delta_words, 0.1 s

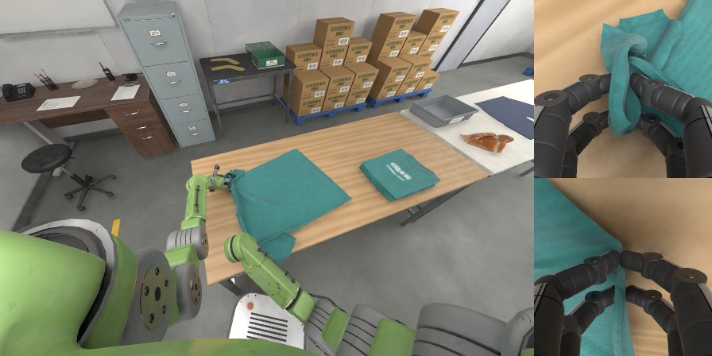R -78 810 240, 3 96 28, -94 12 -33, 0, tips 18 -8 144, 18 4 143, -18 8 144, -18 -8 145. L -234 803 608, 26 73 64, 93 0 -38, 1, tips 18 10 145, 18 -7 143, -18 -9 144, -18 7 144. Base. Head 10 52. Camera 1639, 0 79 62, 100 0 0

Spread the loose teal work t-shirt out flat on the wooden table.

R left 1 down 5 near 1 tipaway 0t500522487i500469479m500468478r500533478 L left 2 down 4 near 1 tipnear 1 close 1t501477487i500530481m500532480r500469481 B500500500 E501500
